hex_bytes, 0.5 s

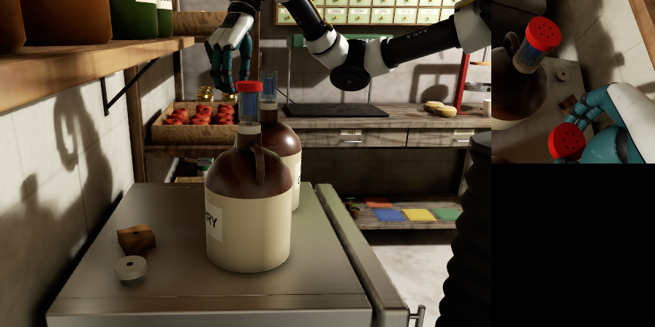R -20 102 804, 6 99 12, -58 13 -80, 36, tips 15 22 124, 24 73 125, 6 72 125, -10 43 56, -22 42 51. Base. Camera 415, 0 32 95, 100 0 0

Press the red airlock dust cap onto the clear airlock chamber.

81B47060B7047861F7C7C800800800800800800800800800800800800800800800800800800
